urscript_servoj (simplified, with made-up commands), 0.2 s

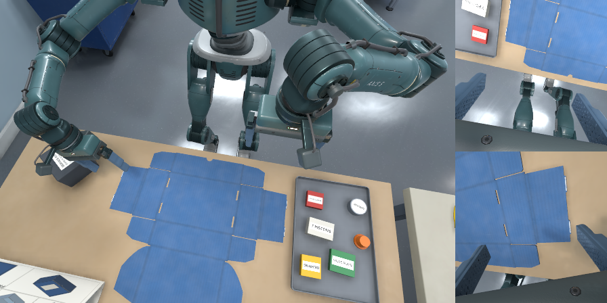R joints 51 49 -47 88 81 -83 26, 524 -254 140, 12 37 -92, 5 -93 -37, 110. L joints 91 37 -65 94 93 -115 57, 471 186 347, 0 0 -100, 0 -100 0, 110. Torso joints 417. Base. Camera 689 119 757, -41 -7 -91, -18 98 1
right: servoj([0.8971, 0.8526, -0.8247, 1.5365, 1.4112, -1.4513, 0.4590])
right: rq_move(0)
left: servoj([1.5926, 0.6519, -1.1415, 1.6337, 1.6198, -2.0112, 0.9963])
left: rq_move(0)
set_torso([0.417])
set_base([0.000, 0.000, 0.0000])

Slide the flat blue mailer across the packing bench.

right: servoj([0.9186, 0.7916, -0.8618, 1.4866, 1.3519, -1.4438, 0.4720])
right: rq_move(93)
left: servoj([1.5737, 0.7022, -1.2377, 1.7110, 1.5838, -1.8773, 1.0055])
left: rq_move(32)
set_torso([0.418])
set_base([0.000, 0.000, -0.0001])
